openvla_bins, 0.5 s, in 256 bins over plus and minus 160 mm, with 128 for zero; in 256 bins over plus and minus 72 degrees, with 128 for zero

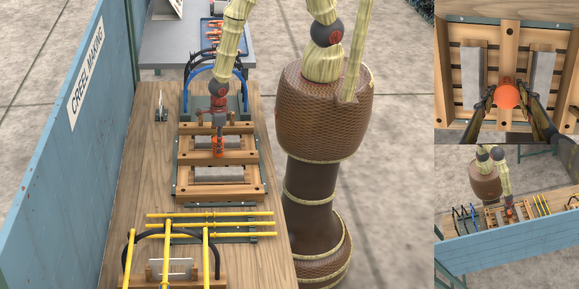R 4 0 1989, -1 79 62, -14 -61 78, 49. Base. Camera 1324, 1 -79 -61

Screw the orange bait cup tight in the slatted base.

128 128 128 127 182 170 89 128 128 128
